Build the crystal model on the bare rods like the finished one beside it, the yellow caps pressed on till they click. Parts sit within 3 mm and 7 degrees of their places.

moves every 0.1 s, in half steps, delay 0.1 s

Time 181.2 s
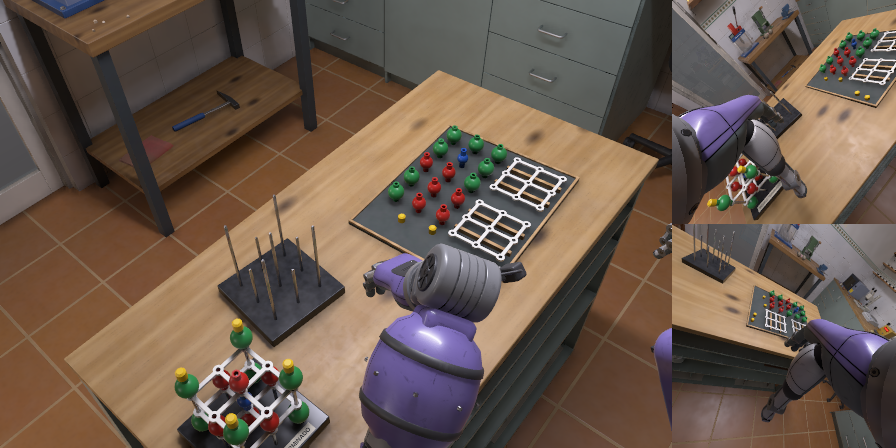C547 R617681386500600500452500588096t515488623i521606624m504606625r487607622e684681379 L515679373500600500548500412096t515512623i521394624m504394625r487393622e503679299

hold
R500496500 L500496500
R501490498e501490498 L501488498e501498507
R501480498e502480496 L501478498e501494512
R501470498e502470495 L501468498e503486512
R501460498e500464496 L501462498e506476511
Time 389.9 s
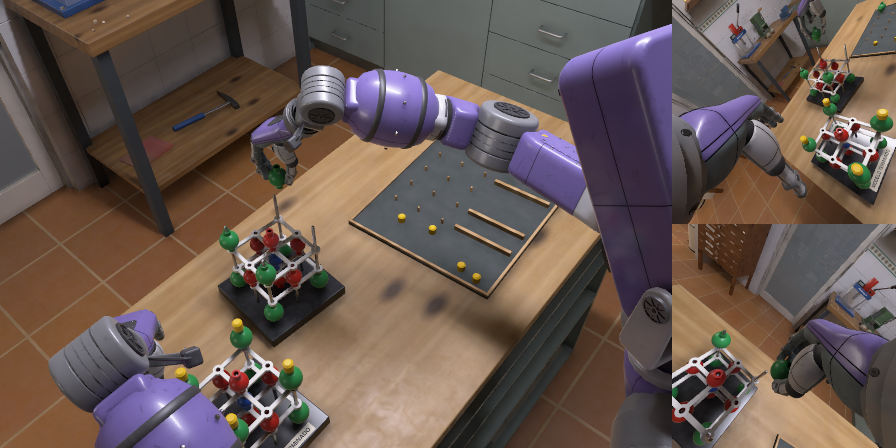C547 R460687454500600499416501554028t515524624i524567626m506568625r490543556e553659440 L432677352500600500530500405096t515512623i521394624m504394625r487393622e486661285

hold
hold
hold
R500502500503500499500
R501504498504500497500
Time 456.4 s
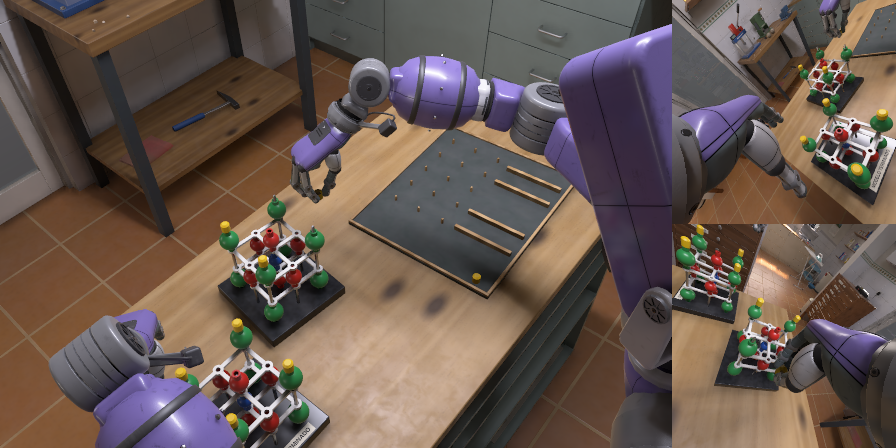C547 R475693452497600498406496467007t515534624i524555625m507558625r490542556e569657449 L432677352500600500530500405096t515512623i521394624m504394625r487393622e486661285

R409468509502522501500
R437492507502514501500
R462512504502508501500
R487516505
R496508503502502501500
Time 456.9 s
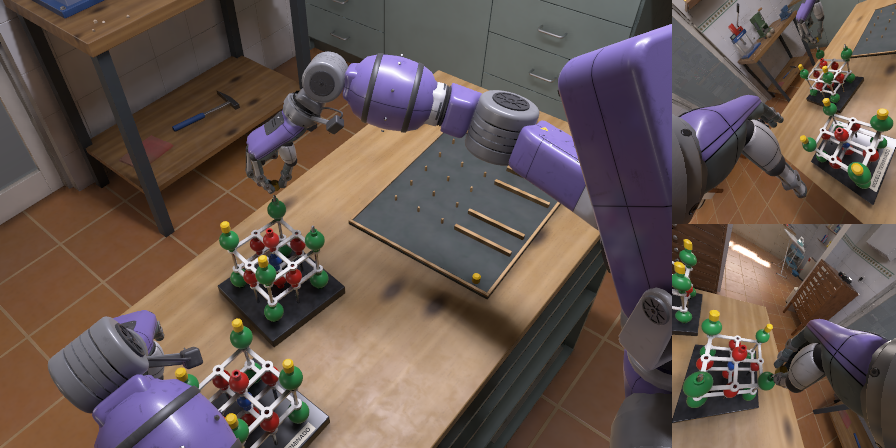C547 R460690454497600498402496479007t515534624i524555625m507558625r490542556e554655441 L432677352500600500530500405096t515512623i521394624m504394625r487393622e486661285

hold
Rt499510497r500501500
R501500498501500503500
R501504498503500504500
R499508497503500504500
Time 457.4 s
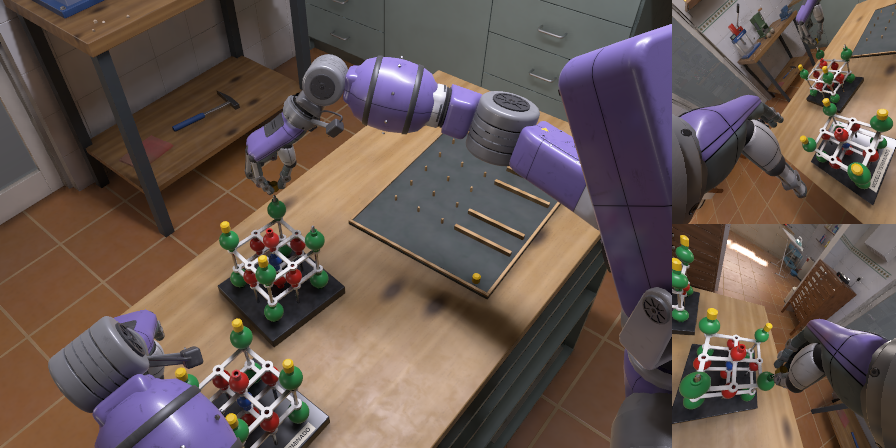C547 R460691453495600500402495479007t515534624i524555625m507558625r490543556e556655442 L432677352500600500530500405096t515512623i521394624m504394625r487393622e486661285

R499510497504500506500
R498510499504500506500
R498512499503500504500
R498516499
R500518500
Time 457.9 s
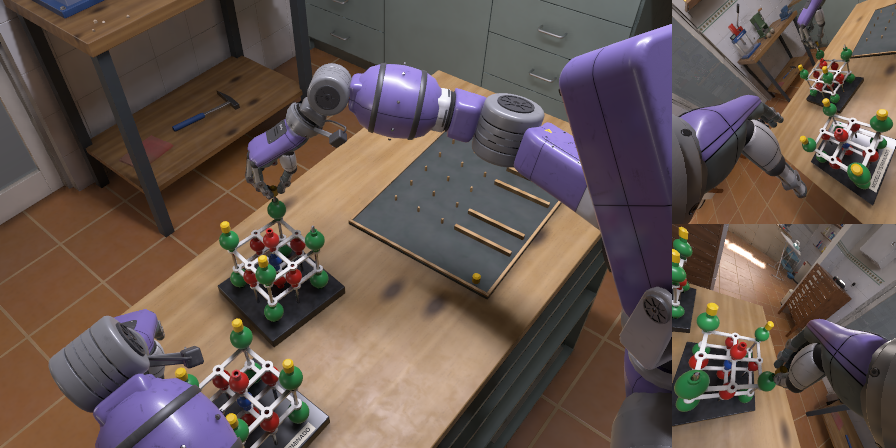C547 R460694453492600503403492479007t515534624i524555625m507558625r490543556e558658443 L432677352500600500530500405096t515512623i521394624m504394625r487393622e486661285

R500516500
R500510500
hold
hold
hold
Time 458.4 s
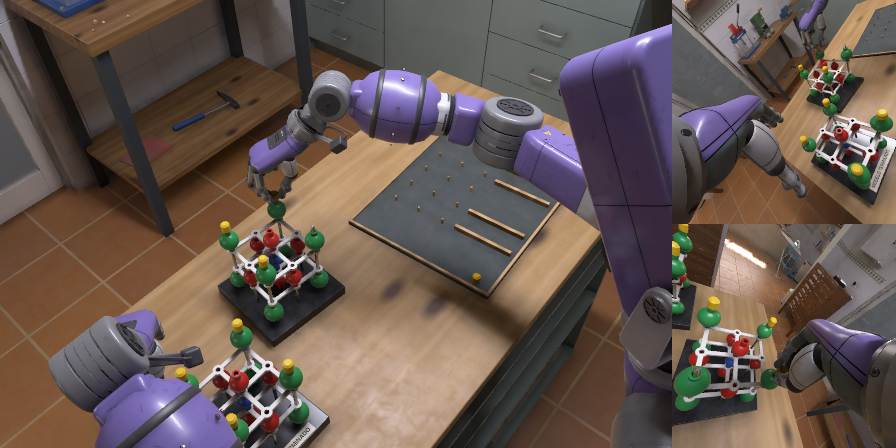C547 R460696453491600503403492479007t515534624i524555625m507558625r490543556e558659443 L432677352500600500530500405096t515512623i521394624m504394625r487393622e486661285

Rt500505499i499498499m500497499
Rt501500500i500500501m500499500
Rt500499500i500501500m500501500
Rt500499500i500501500m500502500
Rt500498499i500502499m500502499
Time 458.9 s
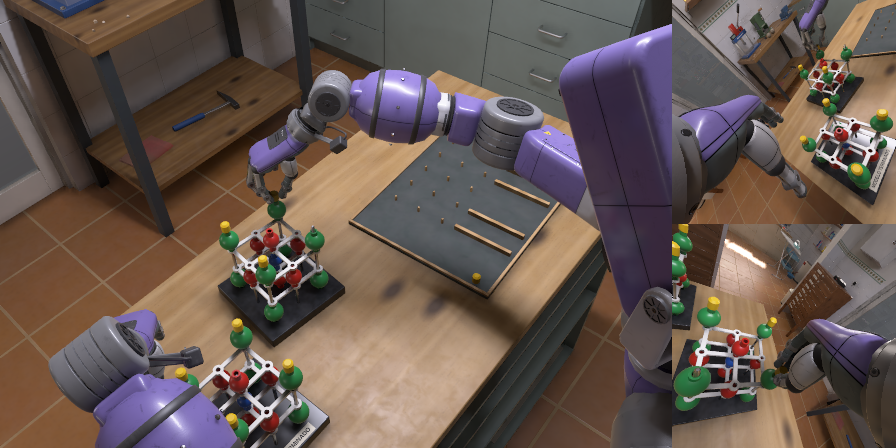C547 R460696453491600503403492479010t515532624i524556626m507559626r490543556e558659443 L432677352500600500530500405096t515512623i521394624m504394625r487393622e486661285

Rt500497500i500503500m500503500
Rt500492500i500512500m500509500r500498504
Rr500497506
Rt500497500r500497507
Rr500499505
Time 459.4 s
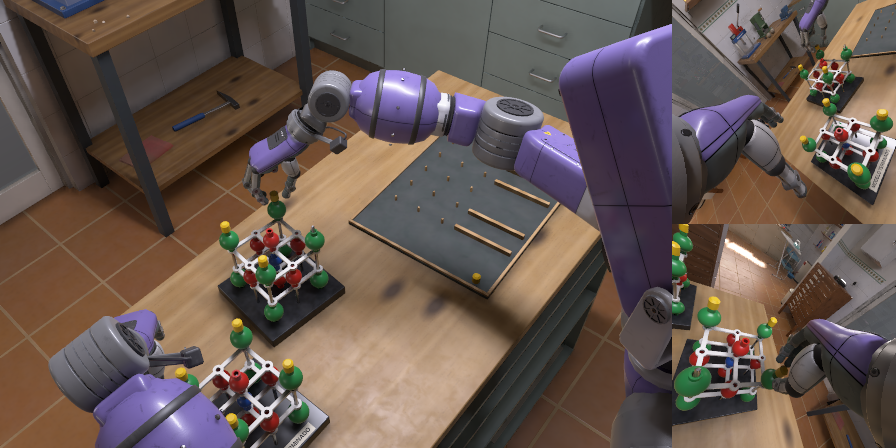C547 R460696453491600503403492479028t515525624i524568626m507569626r490540562e558659443 L432677352500600500530500405096t515512623i521394624m504394625r487393622e486661285

Rr500500504
hold
R501498494494500495500
R501496485482498487500r500500501
R502492474474498485500
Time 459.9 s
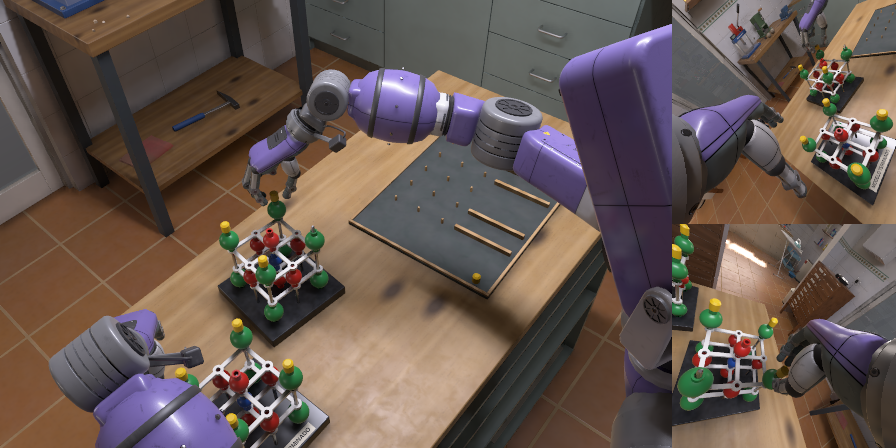C547 R460696452496600497402495479028t515526624i524568626m507569626r490540566e555658442 L432677352500600500530500405096t515512623i521394624m504394625r487393622e486661285

R505490467473500487500
R515494474478500491500
R528506485479500492500
R533514496486500493500e523506516
R526516502
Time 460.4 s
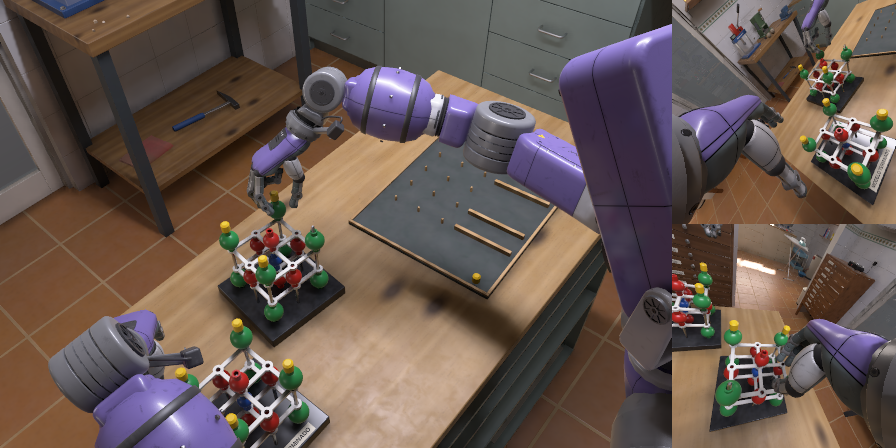C547 R465696445505597477402500479028t515526624i524568626m507569626r490540566e555659442 L432677352500600500530500405096t515512623i521394624m504394625r487393622e486661285

R515516505498500499500
R507516504
R502518501
R500522500
R500526500
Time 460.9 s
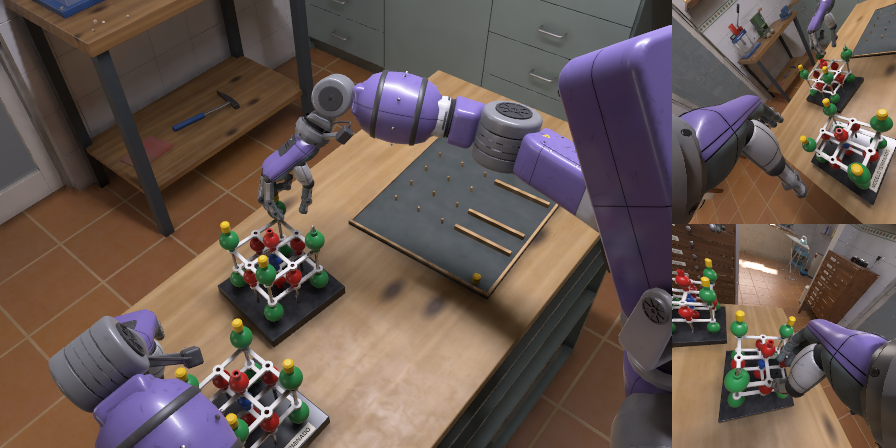C547 R467700446504597476402499479028t515526624i524568626m507569626r490540566e558661443 L432677352500600500530500405096t515512623i521394624m504394625r487393622e486661285

R500536500
R502540501
R502540501
hold
Rr500501502
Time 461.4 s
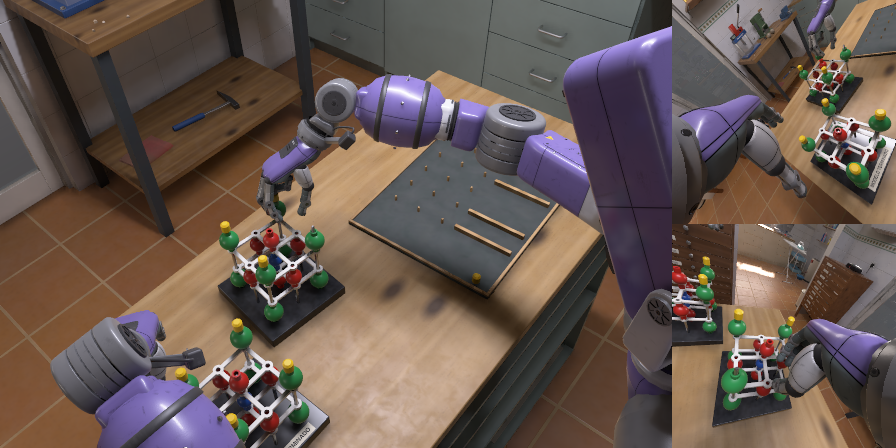C547 R466701446500598478402496479028t515526624i524568626m507569626r490539565e559662444 L432677352500600500530500405096t515512623i521394624m504394625r487393622e486661285

hold
R504524500
R504500500r500502503
R503488499
R500482500
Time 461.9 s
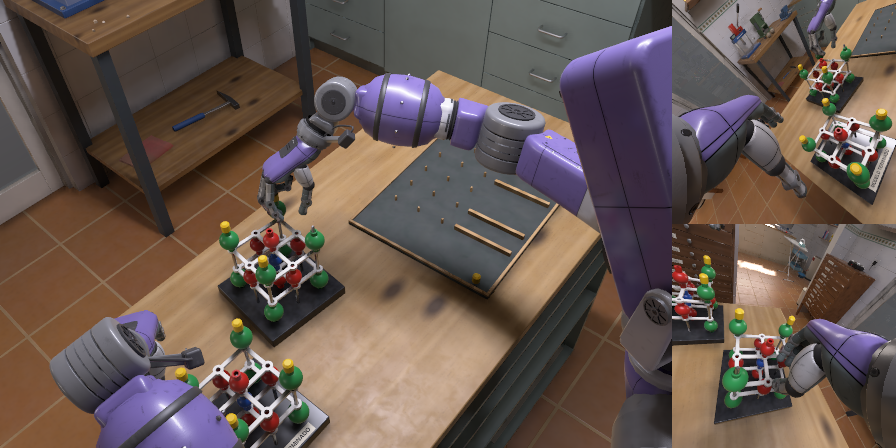C547 R467700446504597478402499479028t515526624i524568626m507569626r490541567e558661444 L432677352500600500530500405096t515512623i521394624m504394625r487393622e486661285

R497480496
R492482494r500499499
R480482495504500502500
R469484500512500503500
R469490509517500506500
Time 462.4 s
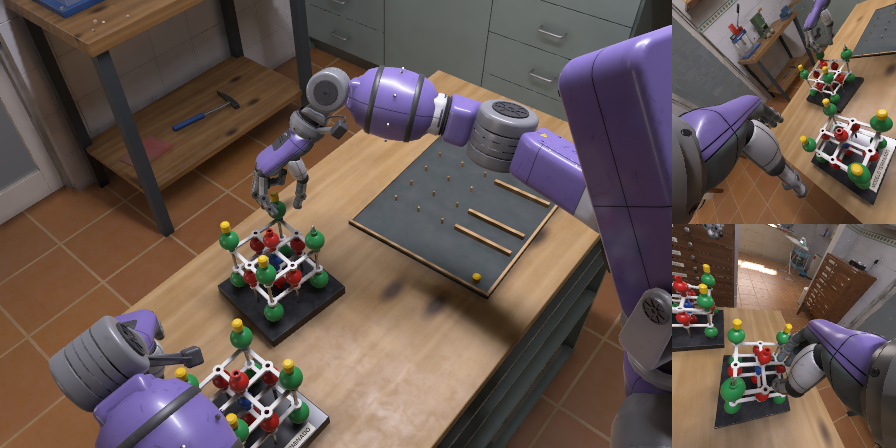C547 R463695446503598480402499479028t515526624i524568626m507569626r490540567e554658441 L432677352500600500530500405096t515512623i521394624m504394625r487393622e486661285

R479500521521500508500
R490508531522500509500
R498510532522500509500
R501506525516500508500
R501504512e513496506
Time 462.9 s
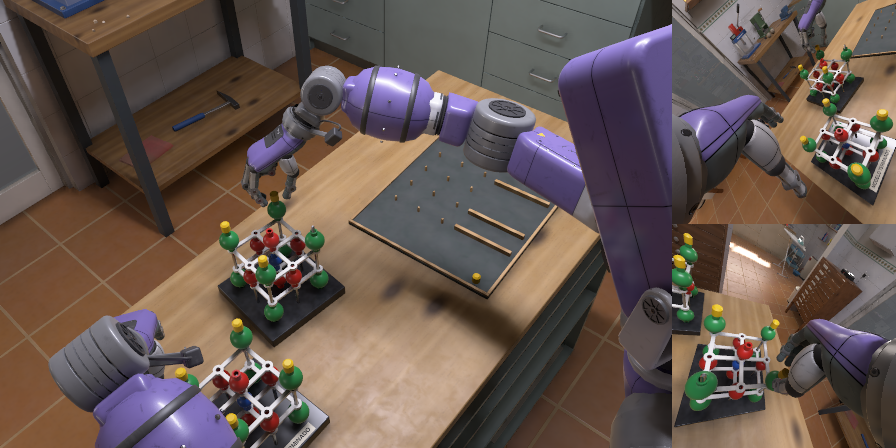C547 R460696453496600498402496479028t515526624i524568626m507569626r490540566e555658442 L432677352500600500530500405096t515512623i521394624m504394625r487393622e486661285

R500502504502500501500
hold
hold
hold
Rt500502501i500496500m499496500
Rt500504501i500494500m499494500
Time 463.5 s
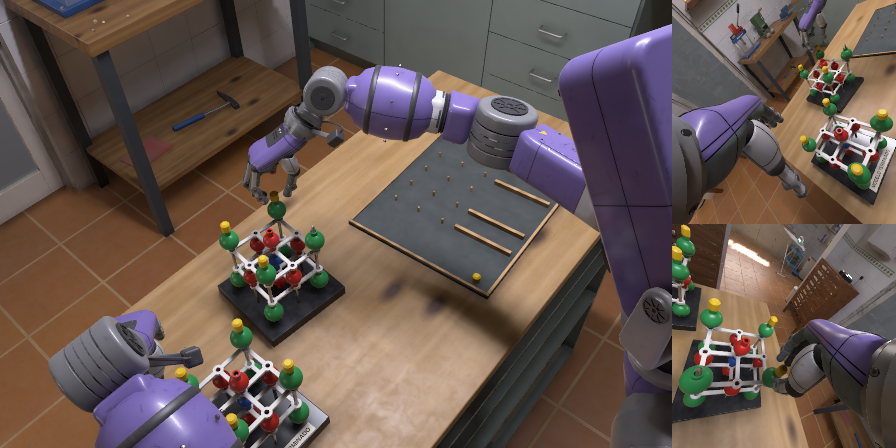C547 R460696454496600499402496479027t515526624i524567626m507568626r490540566e555657442 L432677352500600500530500405096t515512623i521394624m504394625r487393622e486661285

Rt500505500i500494500m500494500
Rt500506500i500494500m500494500
Rt500506500i500494500m500494500
Rt500505500i500494500m500494500
R500500500t500506499i499494499m500499499
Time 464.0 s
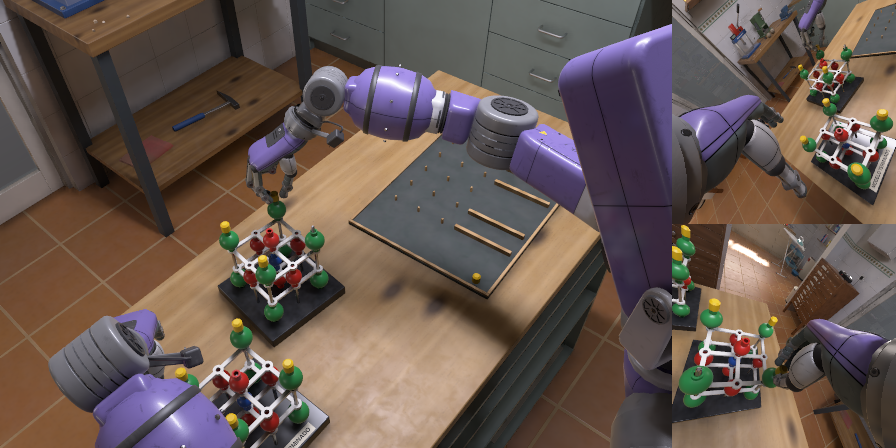C547 R460696453496600499402496479010t515534625i524558626m506560627r490540566e555657442 L432677352500600500530500405096t515512623i521394624m504394625r487393622e486661285

Rt500503499i499498499m500498498
Rt500506498i499497499m500495498r500500498
Rr500500497
Rt500505499r500500497
R502496501r500500497
R502494501
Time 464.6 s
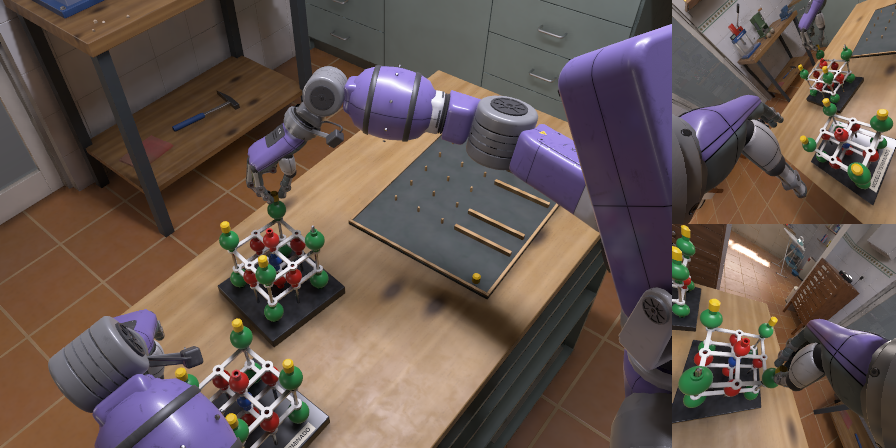C547 R460696453496600499402496479008t515535625i524557626m507560626r490540563e555657442 L432677352500600500530500405096t515512623i521394624m504394625r487393622e486661285

R500494500
Rr500501499
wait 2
Rt500502499i500498499m500498499
Rt500501500i500501500m500501500r500499500
Rt500499500
R502496501t500498500i500502500m500502500
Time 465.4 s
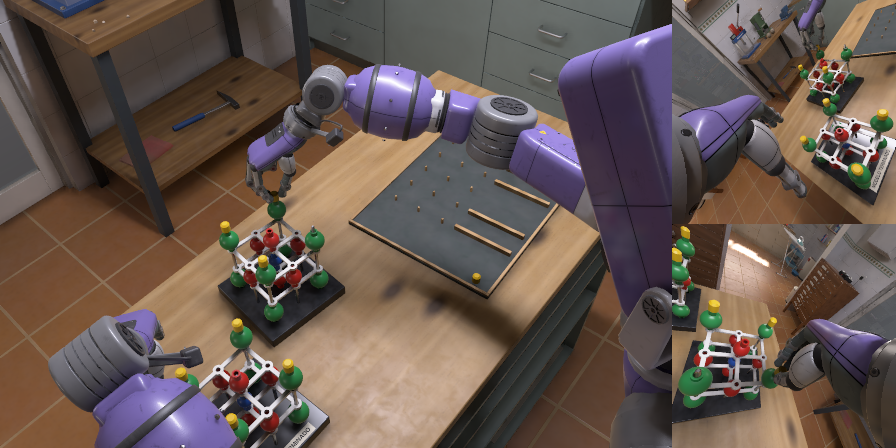C547 R460695454496600499402496479011t515534625i524558626m507561627r490540561e555657442 L432677352500600500530500405096t515512623i521394624m504394625r487393622e486661285

Rt500498500i500502500m500502500
Rt500497500i500503500m500503500
Rt500493500i499508500m500506499r500500502
Rt500495500i499507500m500504499r500500503
Ri500504499m500502499r500500504
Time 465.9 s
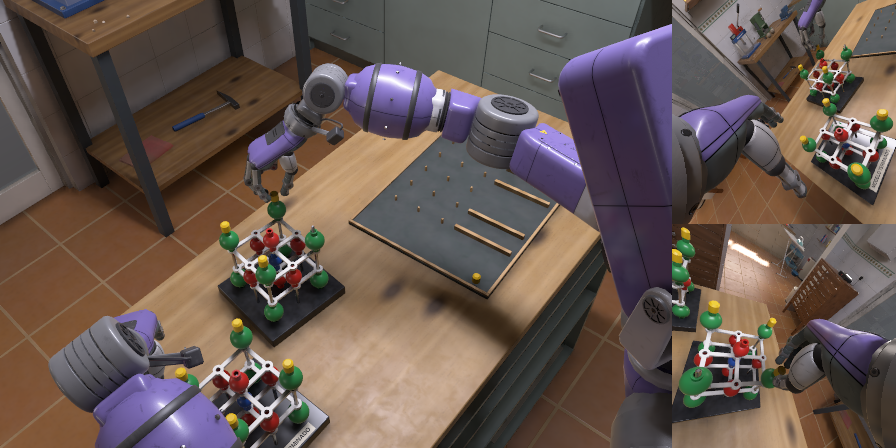C547 R460695454496600499402496479024t515528625i524566626m507567626r490540563e555656442 L432677352500600500530500405096t515512623i521394624m504394625r487393622e486661285

hold
Rm500499500
Rr500500501
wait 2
R503484499t500499499i500501500m500502499
R512470497502498501500
R541464493502492501500m500501500
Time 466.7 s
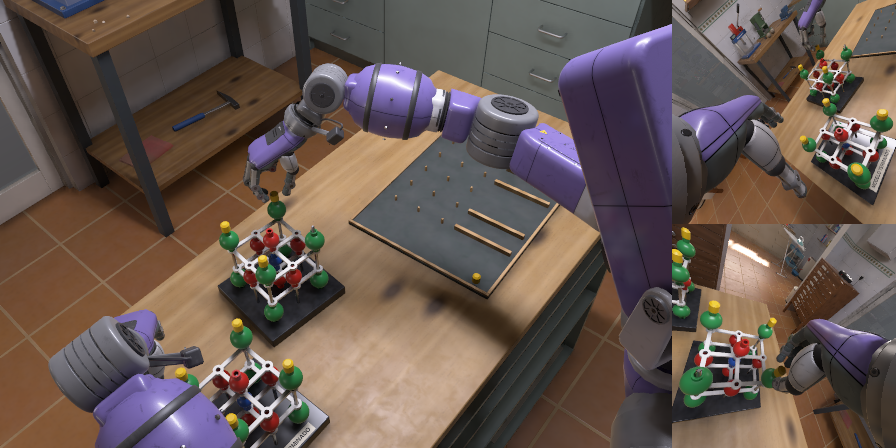C547 R460693453496600499402496478025t515527624i524567625m507567625r490540566e556655443 L432677352500600500530500405096t515512623i521394624m504394625r487393622e486661285

R572476488500486500500
R594494486498482499500
R604512482498480499500
R604528482498480499500e601512531
R604536482498480499500e600506524
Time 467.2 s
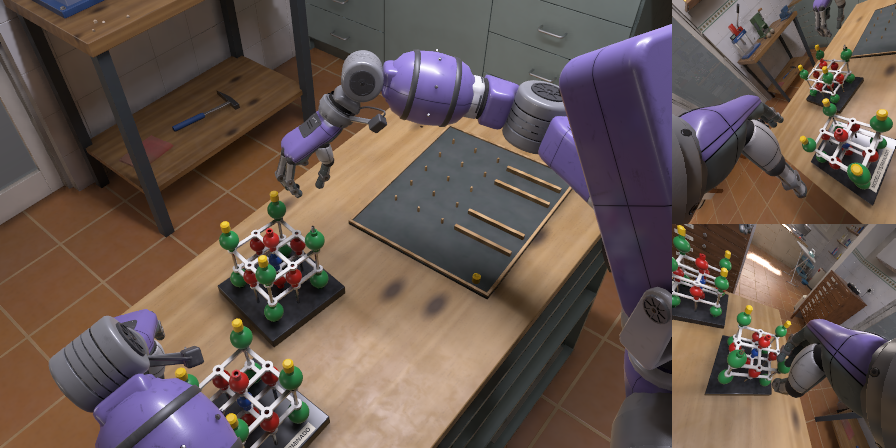C547 R482691450495600499406495465026t515526624i524568625m507568625r490540566e580657452 L432677352500600500530500405096t515512623i521394624m504394625r487393622e486661285

R600542482498480499500e599504515
R600546482498480499500
R597546483498482499500
R600548482498480499500
R602548483498480499500
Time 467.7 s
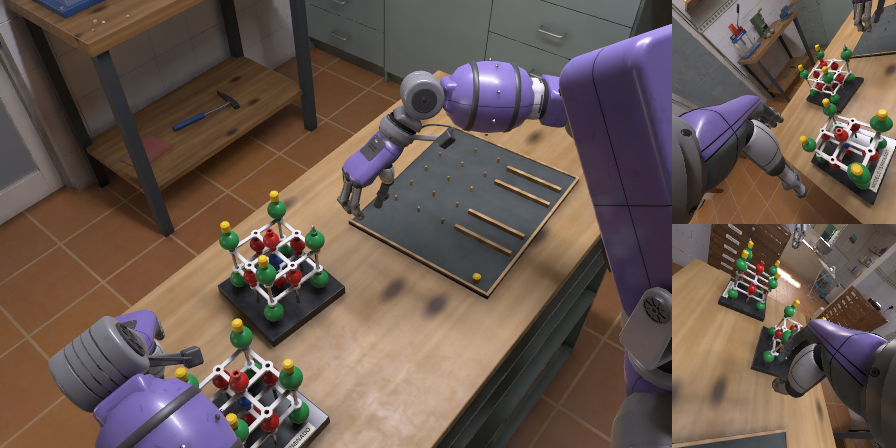C547 R508702445496600498414495450026t515526624i524568625m507568625r490540566e605657454 L432677352500600500530500405096t515512623i521394624m504394625r487393622e486661285

R600548482499480497500
R599548484499482497500
R597546483498482499500
R599548484498480499500
R597546483500480500500
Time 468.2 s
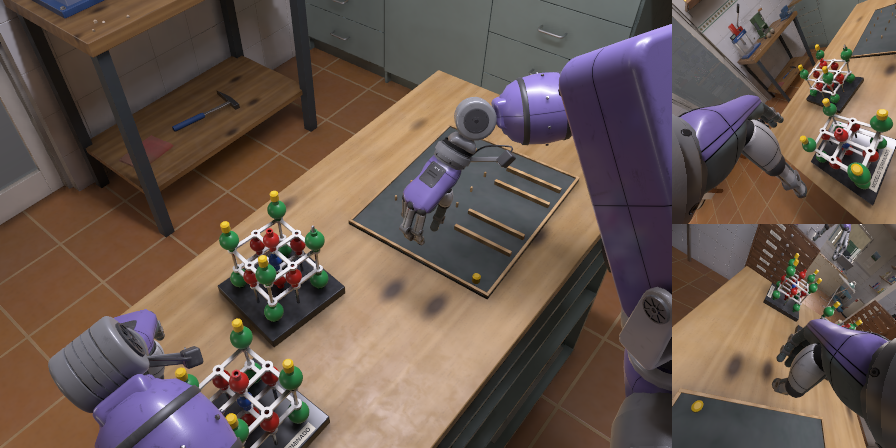C547 R534714440496600497424495436026t515526624i524568625m507568625r490540566e625651450 L432677352500600500530500405096t515512623i521394624m504394625r487393622e486661285

R593546483500482500500e553478477
R583542485498484499500
R555538491499490497500
R527534495501494498500
R510524498
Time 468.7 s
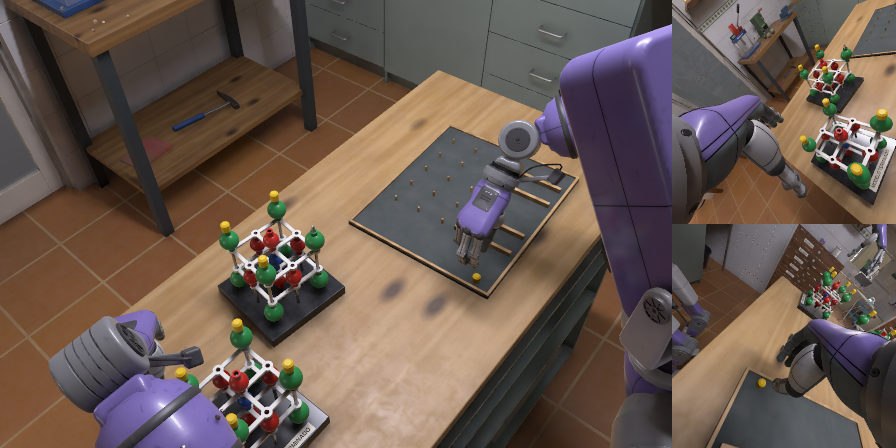C547 R554726437497600497433496426026t515526624i524568625m507568625r490540566e634647446 L432677352500600500530500405096t515512623i521394624m504394625r487393622e486661285

R502508501
hold
hold
R497514501
R496528503
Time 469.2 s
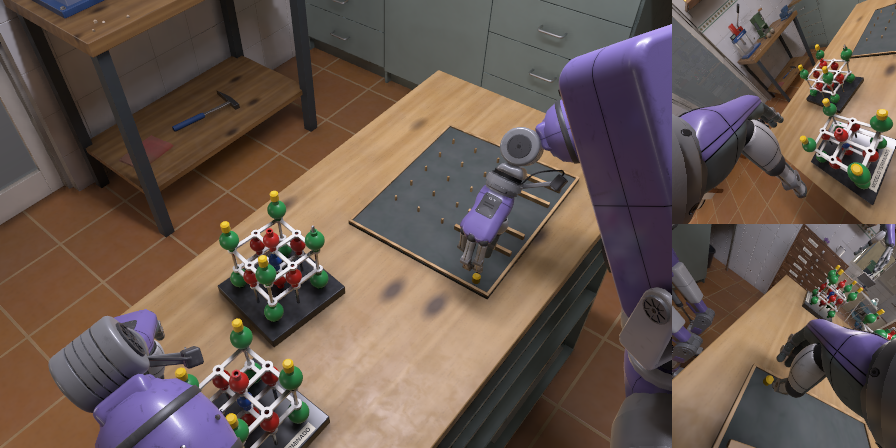C547 R555729437497600497433496425026t515526624i524568625m507568625r490540566e633647446 L432677352500600500530500405096t515512623i521394624m504394625r487393622e486661285

R499544502498500499500
R499552502
R500546500
R500532500
R501518498
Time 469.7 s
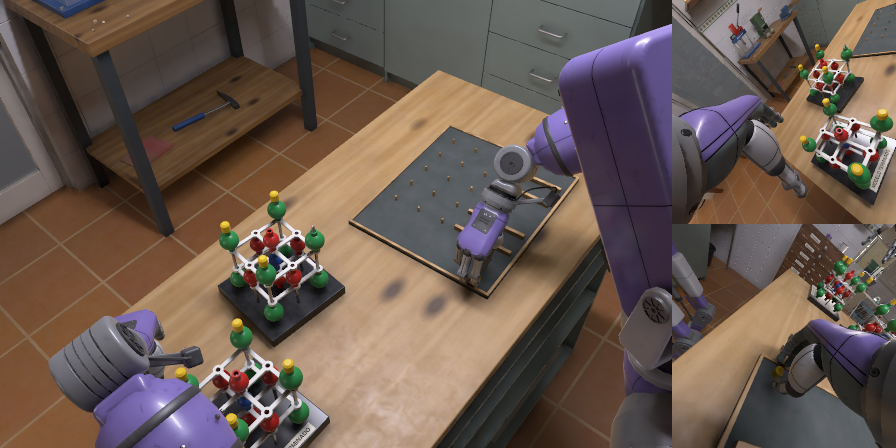C547 R554740437497600496434495425026t515526624i524568625m507568625r490540566e628651449 L432677352500600500530500405096t515512623i521394624m504394625r487393622e486661285

hold
Rm500501501
Ri500501501m500502501
Rt500502501i500499501m500499501
Rt500504501i500497501m500496501
Rt500505500i500495500
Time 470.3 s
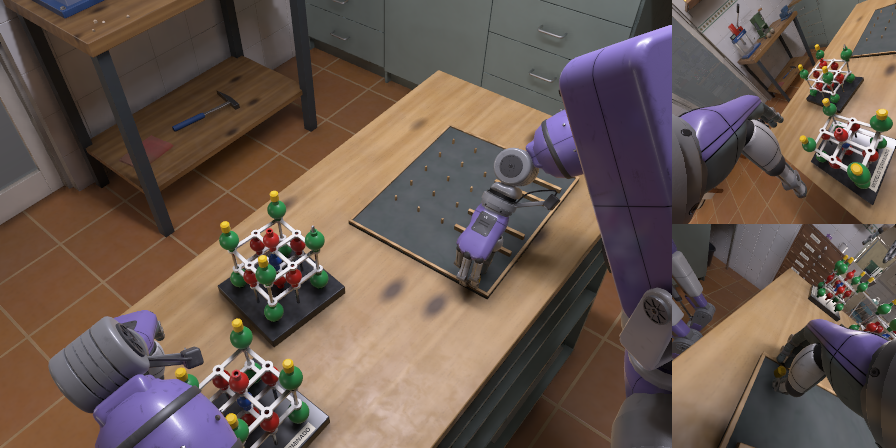C547 R554740437497600496433495425023t515527625i524566626m507566625r490540566e628651449 L432677352500600500530500405096t515512623i521394624m504394625r487393622e486661285

Rt500506500i500494500m500495500
Rt500506500i500493500m500494500
Rt500505500m500494500
Rt500505500i499492499m500494500
Rt500501500i499491499m500499500
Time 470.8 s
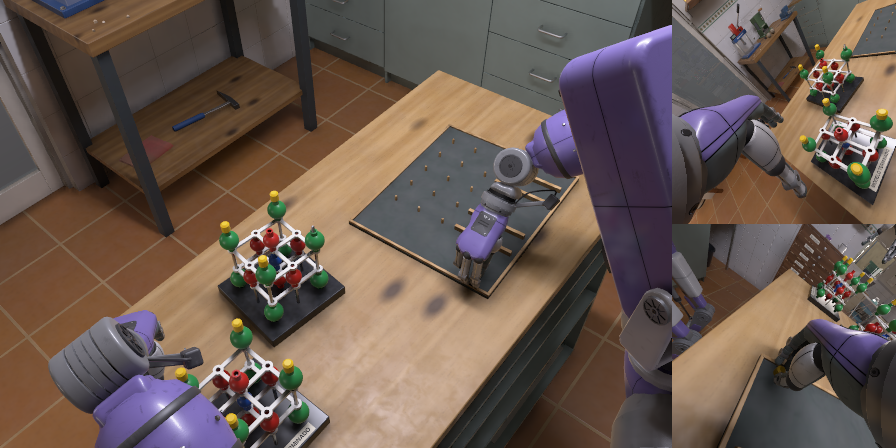C547 R554739436497600496433495426011t515534625i525561626m507559626r490540566e628651449 L432677352500600500530500405096t515512623i521394624m504394625r487393622e486661285

Ri499491499
Rt500501499i499491499
Rt501508498i499496498m499495498
Rt501513496i498495497m499493497r500500498
R505506504t502516495i498493496m499493497r500500497
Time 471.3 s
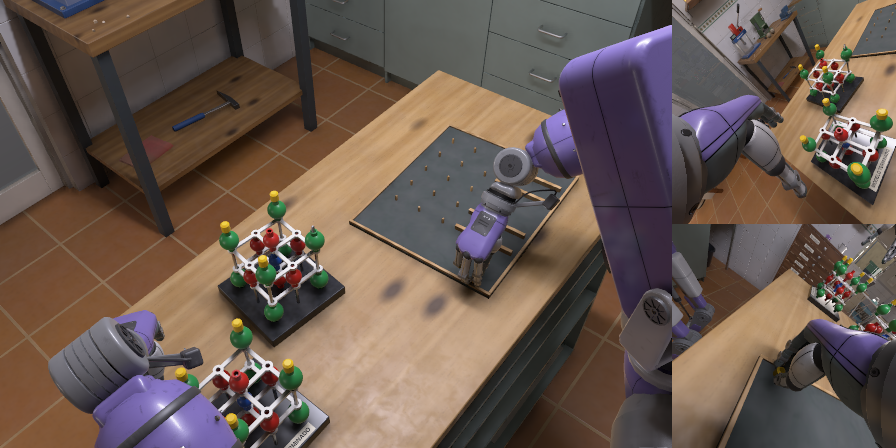C547 R554739436497600496433495426008t515535625i524558626m506558626r490540566e628651449 L432677352500600500530500405096t515512623i521394624m504394625r487393622e486661285

R503490504i498491497r500500497
R501470503t501513496i498491497r500500497
R495436502r500500497
R487412498500502500500r500500497
R462412497500508500500
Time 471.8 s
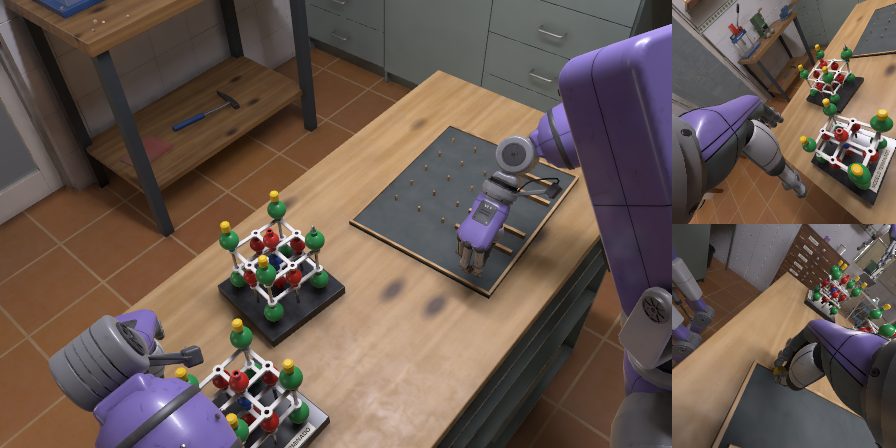C547 R553728437497600496433495426007t514535625i524557626m506558625r490540560e632647447 L432677352500600500530500405096t515512623i521394624m504394625r487393622e486661285

R433424496500514500500r500501497
R411438497500518500500
R402448497500520500500
R398452495500522500500r500501498
R397452492500522500500
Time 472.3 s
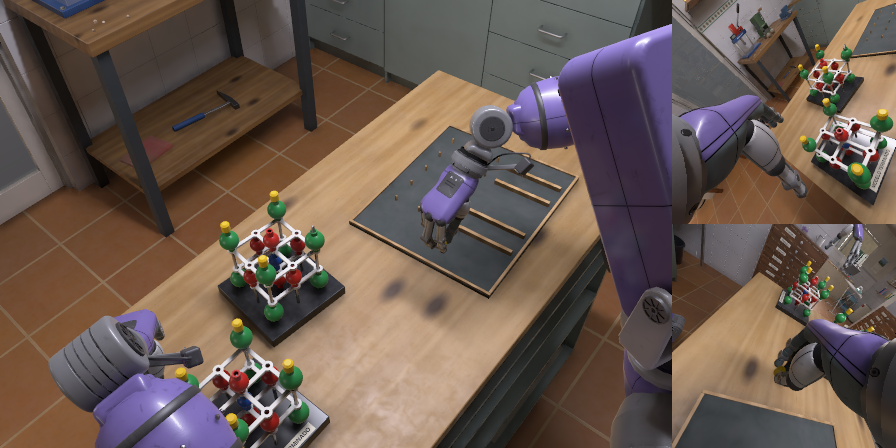C547 R530711436497600497422496438007t514535625i524557626m506558625r490541557e621652451 L432677352500600500530500405096t515512623i521394624m504394625r487393622e486661285

R401452494500522500500
R401452494500522500500
R398452495501522503500e415516510
R399454493501520503500e409506505
R399452493502520501500
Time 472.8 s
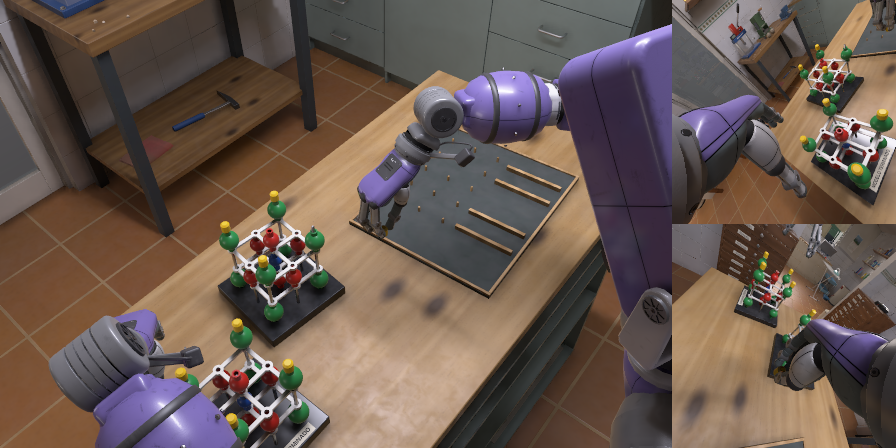C547 R504698434496600498411496454007t514535625i524557626m506558625r490542556e599658455 L432677352500600500530500405096t515512623i521394624m504394625r487393622e486661285

R399452493500522500500
R402456495500522500500
R411462496502518501500
R439488497502512501500
R465512499501508503500
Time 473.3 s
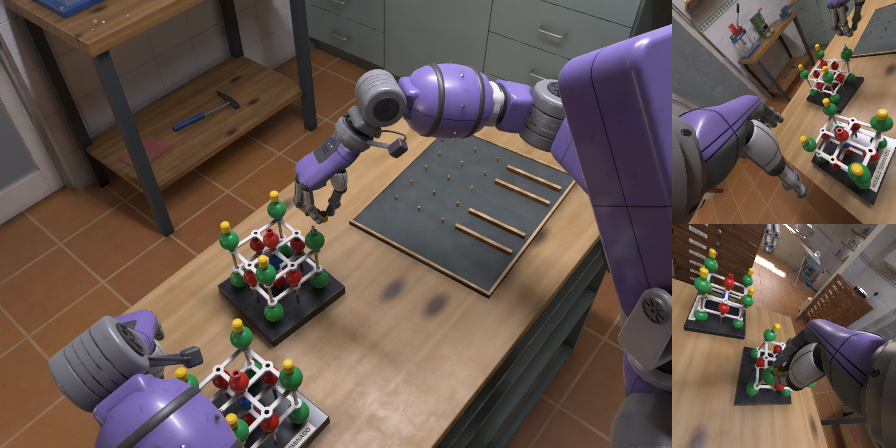C547 R480688433497600499405497469007t514535625i524557626m506558625r490542556e575658451 L432677352500600500530500405096t515512623i521394624m504394625r487393622e486661285

R488518501
hold
hold
hold
R500502500
R500504500503500499500
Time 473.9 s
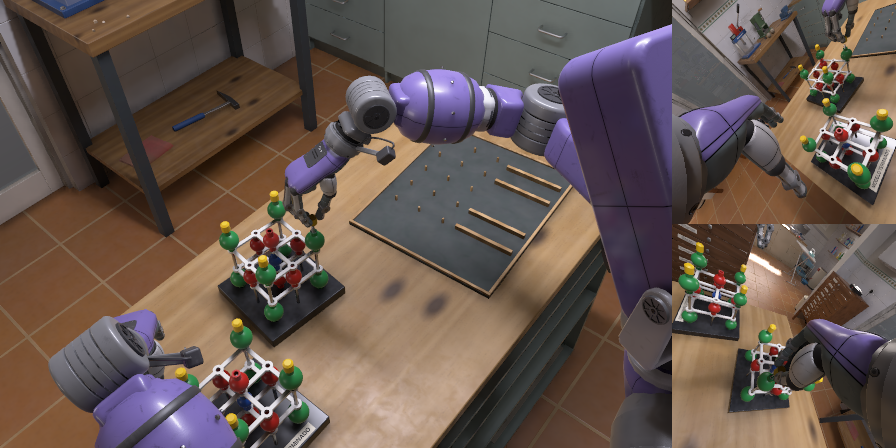C547 R478691433496600499405496471007t514535625i524557626m506558625r490542556e575659451 L432677352500600500530500405096t515512623i521394624m504394625r487393622e486661285

R498506499
R498506499503500499500
R500510500
R500514500
R500518500
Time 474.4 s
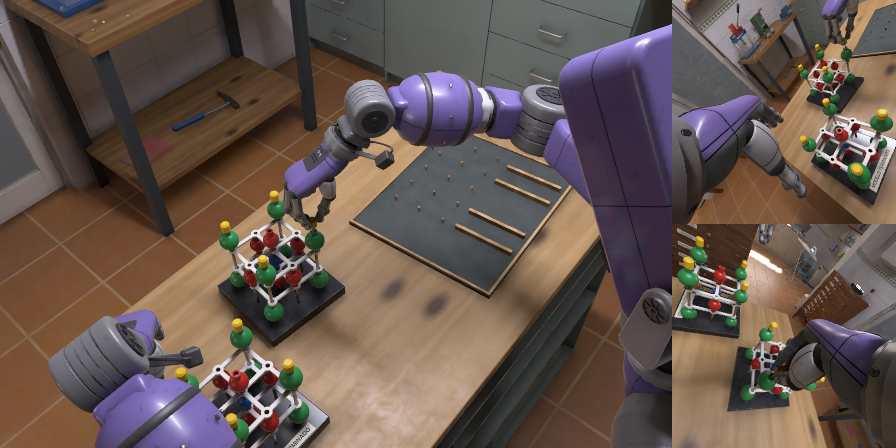C547 R478693433496600501404497471007t514535625i524557626m506558625r490542556e574659451 L432677352500600500530500405096t515512623i521394624m504394625r487393622e486661285

R500518500
hold
hold
hold
Rt501510497i499494498m500495498r500501500
Rt500503499i500498499m500498499
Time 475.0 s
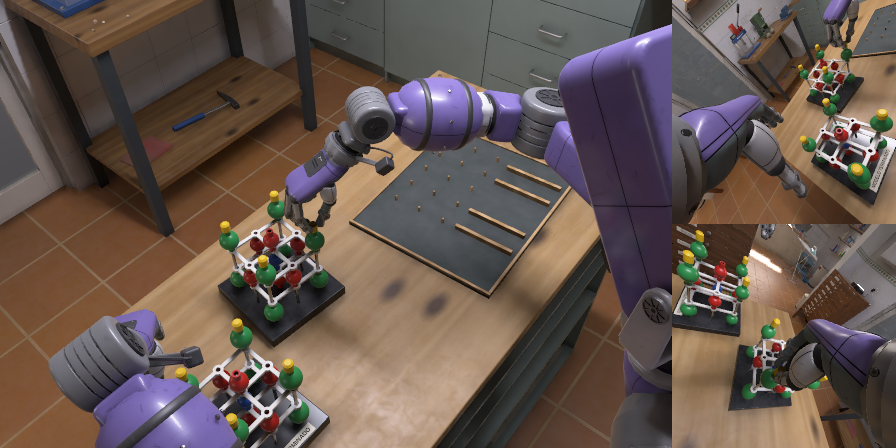C547 R478695433496600501404497471007t514535625i524557626m506558625r490542556e575660451 L432677352500600500530500405096t515512623i521394624m504394625r487393622e486661285

Rt500499500i500501500m500501500r500499500
Rt500499500i500502500r500499500
Rt500499500i499502500m500502500
Rt500498500i500502500m500503500
Rt501495500i500506500m500506500r500500502
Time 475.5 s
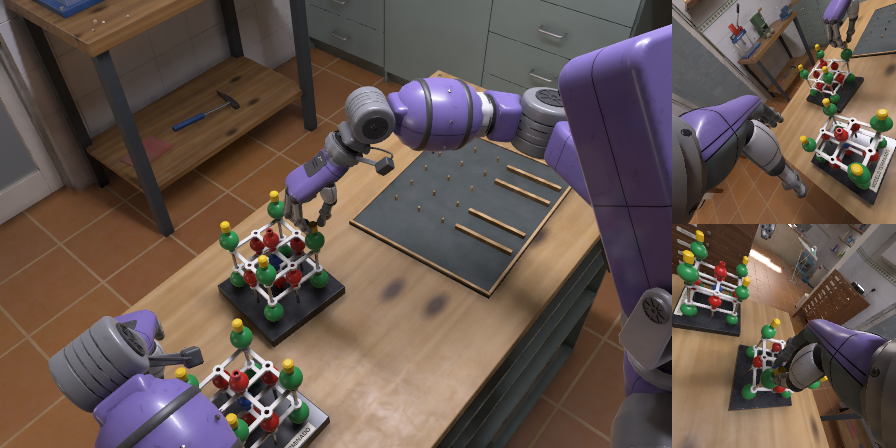C547 R478695433496600501404497471011t514533625i524560626m505560625r490542556e575660451 L432677352500600500530500405096t515512623i521394624m504394625r487393622e486661285

Rt501492500i500509500m500510500r500499505
Rm501507500r500499505
Rr500499506
Rr500499505
hold
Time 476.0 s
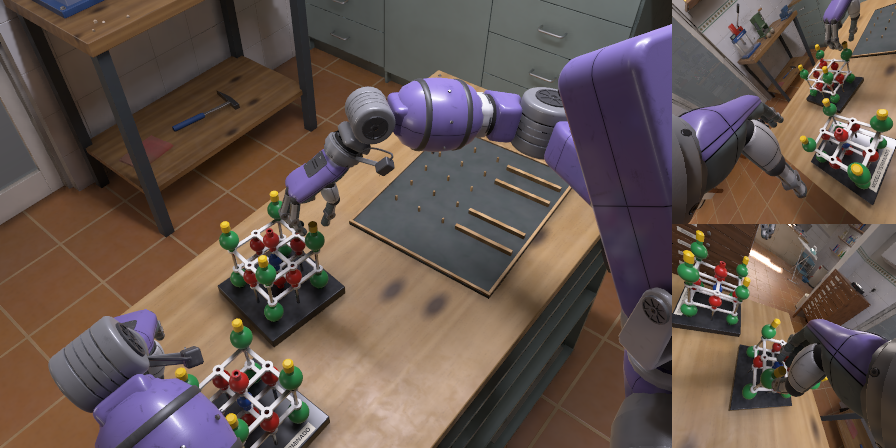C547 R478695433496600501404497471028t515525625i524569626m506569625r490540563e575660451 L432677352500600500530500405096t515512623i521394624m504394625r487393622e486661285

R501500498498500499500r500500502
R502502487489500495500
R502502477479500492500
R506498470478500491500
R512494470478500489500e498496499
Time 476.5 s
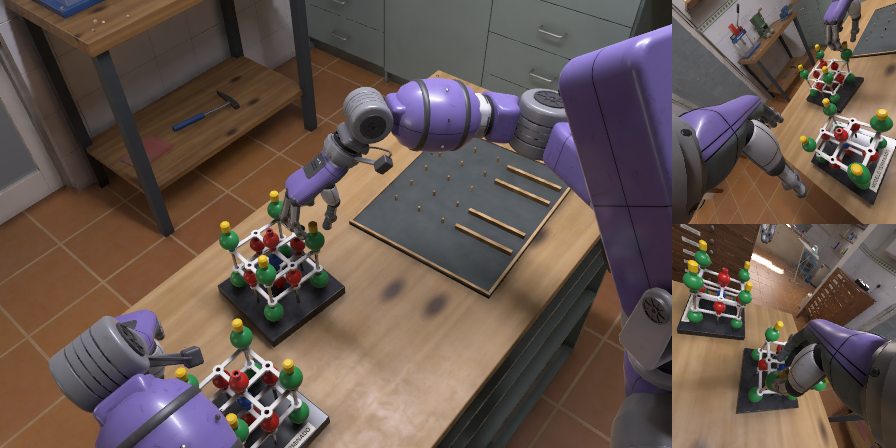C547 R479696429500600491404498471029t515525625i524569626m506569625r490540566e573661450 L432677352500600500530500405096t515512623i521394624m504394625r487393622e486661285

R523502480480498490500
R532510493482500491500
R530518503489500495500
R521516508
R511514505
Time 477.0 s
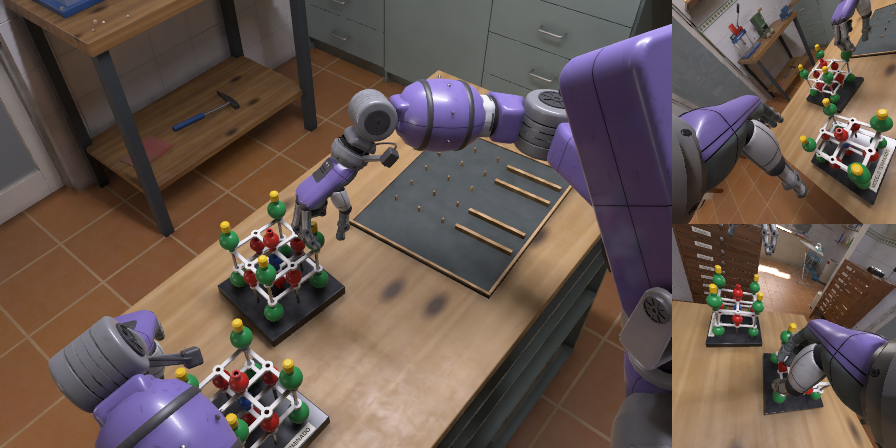C547 R486698426507597477404500471029t515525625i524569626m506569625r490540566e578662451 L432677352500600500530500405096t515512623i521394624m504394625r487393622e486661285

R504516502
R500520500
R498526499
R500530500
R502540501
